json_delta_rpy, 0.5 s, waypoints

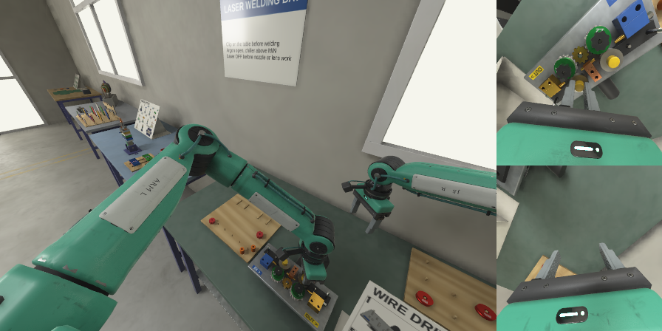R 646 -248 191, 0 0 -100, 93 37 0, 78. L 457 -77 89, -1 -1 -100, 98 22 -1, 17. Base. Camera 141 22 690, 81 22 -55, 26 -96 0

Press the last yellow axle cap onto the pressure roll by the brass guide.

{"right": {"position": {"x": 0.6, "y": 0.1, "z": -0.2}, "rotation": {"roll": 0.3, "pitch": -0.3, "yaw": -0.1}}, "left": {"position": {"x": 0.6, "y": 0.1, "z": -5.1}, "rotation": {"roll": 0.3, "pitch": -0.3, "yaw": 0.0}, "grip": 0.08}, "base": {"forward": 0.1, "left": 0.1, "turn_left": 0.0}}
